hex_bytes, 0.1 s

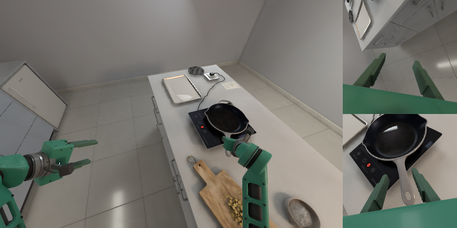R 313 555 285, 19 73 65, 96 0 -28, 58. L -310 431 172, 29 78 55, -36 62 -69, 70. Base. Head 6 50. Camera 1617, 0 77 64, 100 0 0

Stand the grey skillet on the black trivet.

7FD7FF8337FA8117FB70C800800800800800800542800800800800800
